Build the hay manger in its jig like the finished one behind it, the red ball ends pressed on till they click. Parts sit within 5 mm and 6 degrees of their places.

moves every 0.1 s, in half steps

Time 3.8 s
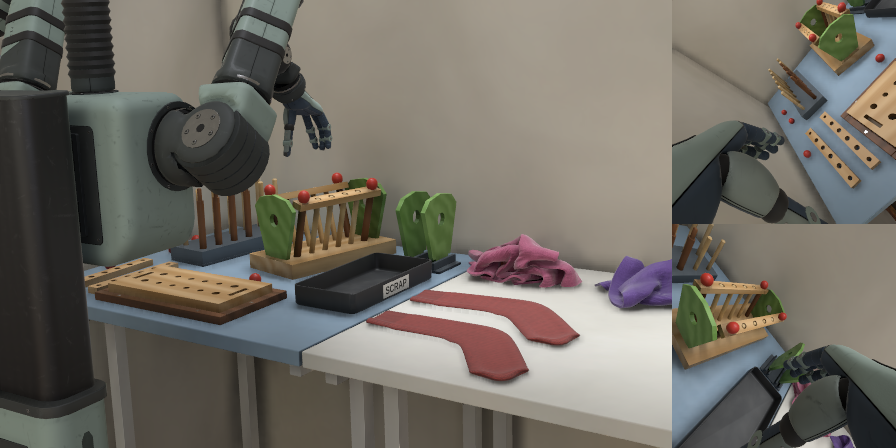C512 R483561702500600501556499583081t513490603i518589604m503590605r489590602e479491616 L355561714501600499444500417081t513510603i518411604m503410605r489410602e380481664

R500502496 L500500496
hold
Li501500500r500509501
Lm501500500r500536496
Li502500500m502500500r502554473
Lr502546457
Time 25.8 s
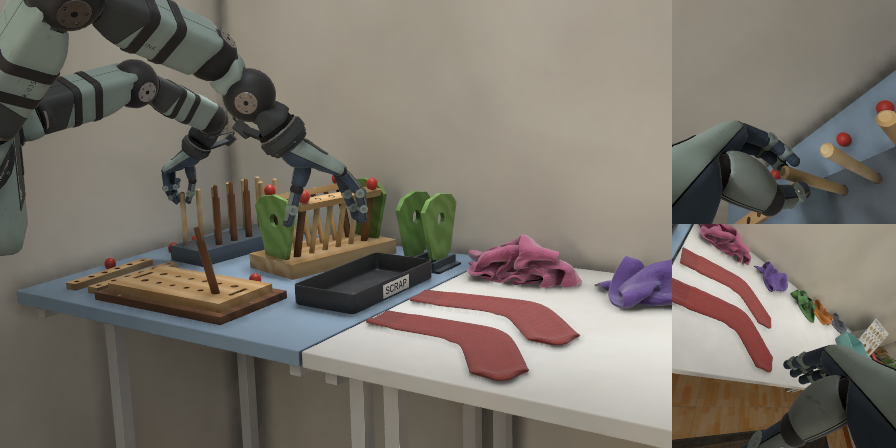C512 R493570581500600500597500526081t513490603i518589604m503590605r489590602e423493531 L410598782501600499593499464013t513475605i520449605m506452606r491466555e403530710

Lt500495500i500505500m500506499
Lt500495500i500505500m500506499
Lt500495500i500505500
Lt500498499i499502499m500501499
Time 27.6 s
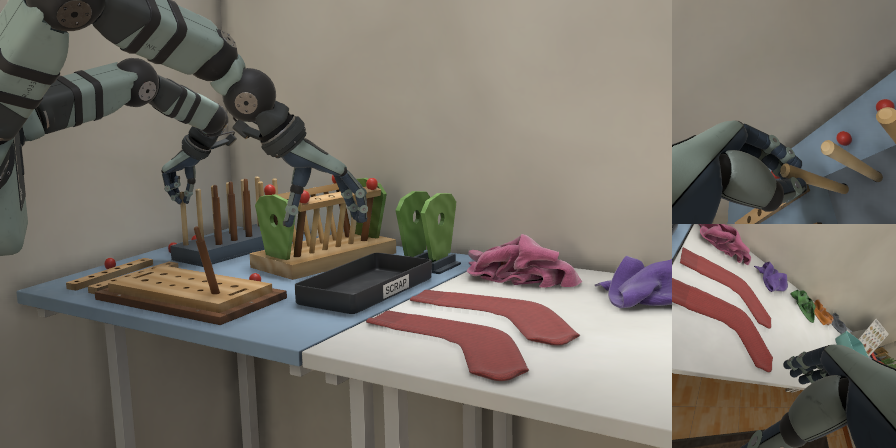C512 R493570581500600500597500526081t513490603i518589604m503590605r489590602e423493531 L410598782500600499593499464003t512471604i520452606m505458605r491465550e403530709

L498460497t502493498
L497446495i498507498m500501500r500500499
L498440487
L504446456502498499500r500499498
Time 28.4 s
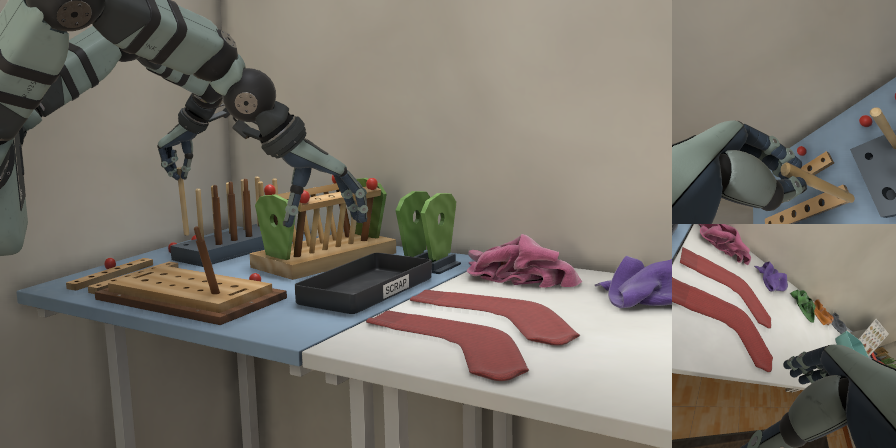C512 R493570581500600500597500526081t513490603i518589604m503590605r489590602e423493531 L413582762503600503595498468002t512470604i520452606m505459605r491464548e402506696

L512502392505490497500i498509496
L512502392505490497500
L511502393505492497500
L512502394504492495500
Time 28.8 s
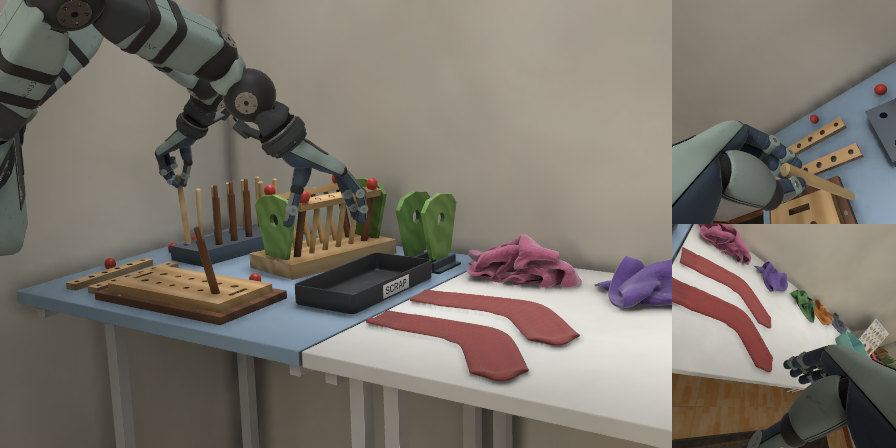C512 R493570581500600500597500526081t513490603i518589604m503590605r489590602e423493531 L416582739506599509596497474002t512470604i520452606m505460604r491464547e398495687

L513502393504492495500
L513502393504492495500
L513502393504492495500
L513502393504492495500
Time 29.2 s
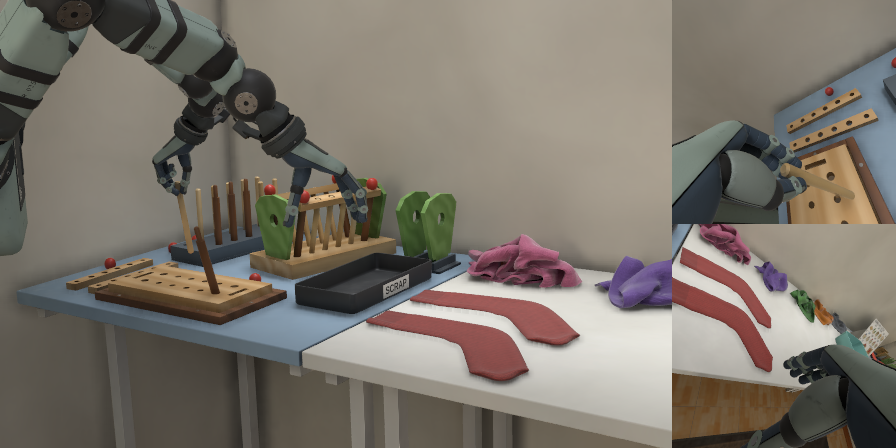C512 R493570581500600500597500526081t513490603i518589604m503590605r489590602e423493531 L419582715509599513598494479002t512470604i520452606m505460604r491464547e395490680

L511504393504492495500t502491497m500499500
L511504393504490495500t502490497m501500500
L513504396504490495500
L513510403504492495500m500501500
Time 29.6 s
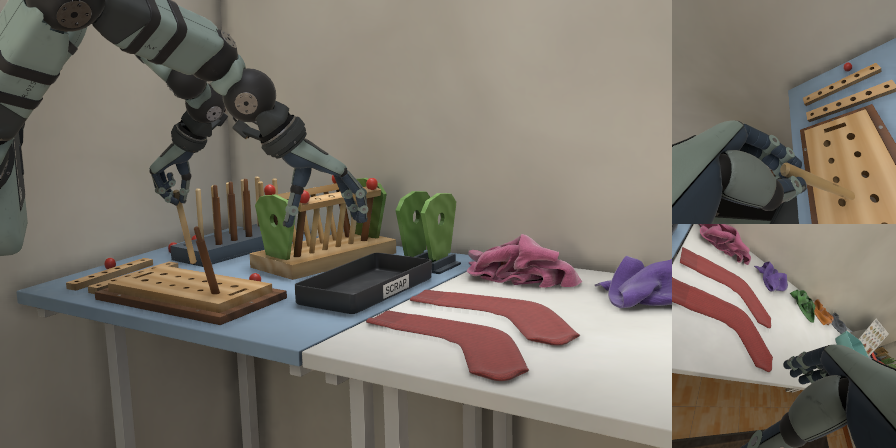C512 R493570581500600500597500526081t513490603i518589604m503590605r489590602e423493531 L422582692512598518598491485002t512470604i520452606m506459605r491464547e395488675

L512520416502494496500i498508497
L510534452501496497500
L506540488
L502528503i499509497
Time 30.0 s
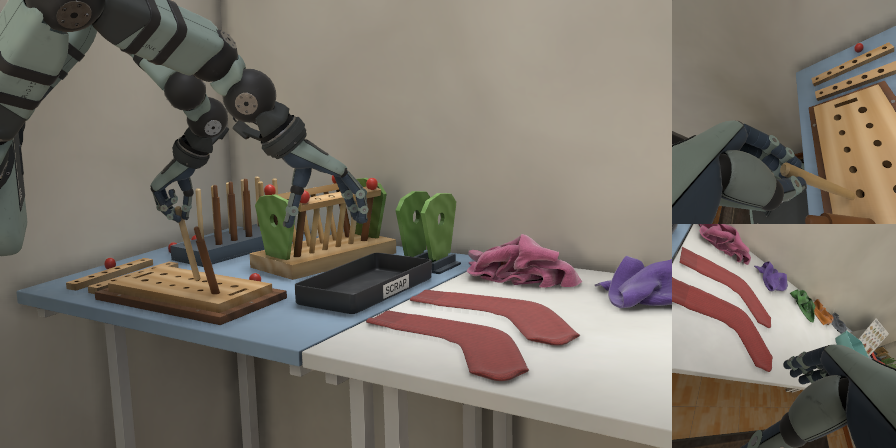C512 R493570580500600500597500526081t513490603i518589604m503590605r489590602e423493531 L425588681513597520599489488002t513470604i520452606m505459605r491464547e400492674

L498512504
hold
Lt501492498m500499500
Lt501494498i497508497
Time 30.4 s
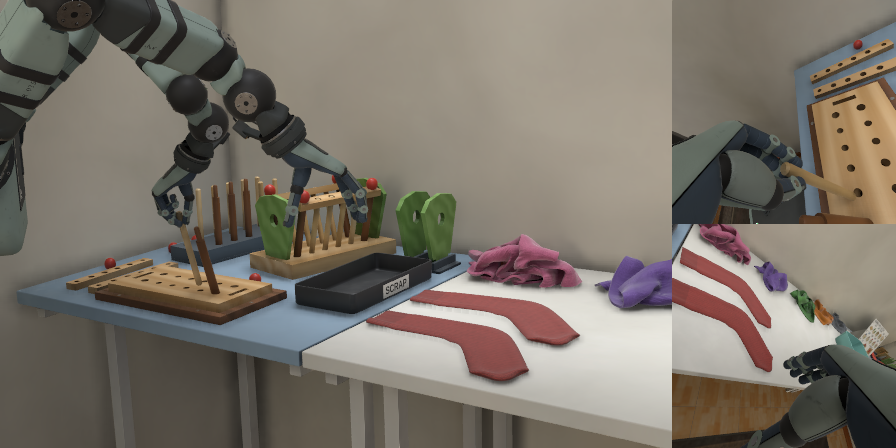C512 R493570581500600500597500526081t513490603i518589604m503590605r489590602e423493531 L425589681513597519599489488001t512470604i521452606m505459605r491464547e401492674

hold
L499502503t502494498
L498502504r500500501
hold
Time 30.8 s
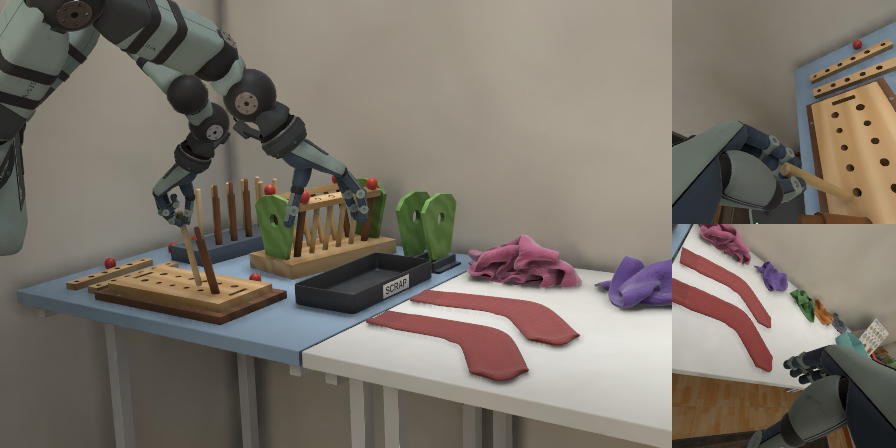C512 R493570581500600500597500526081t513490603i518589604m503590605r489590602e423493531 L425589681513597519599489488002t512470604i520452606m505459605r491464547e401493674

L497502502
hold
hold
L497508499504500499500
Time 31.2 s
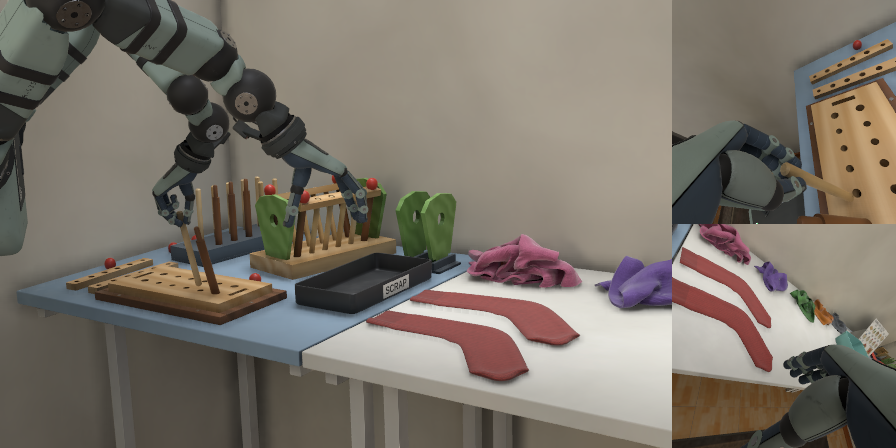C512 R493570581500600500597500526081t513490603i518589604m503590605r489590602e423493531 L425589681513597520599489488002t512470604i520452606m505459605r491464548e401493674

L497514499509498499500
L497516499510498500500
L500514500510498500500
L498510501
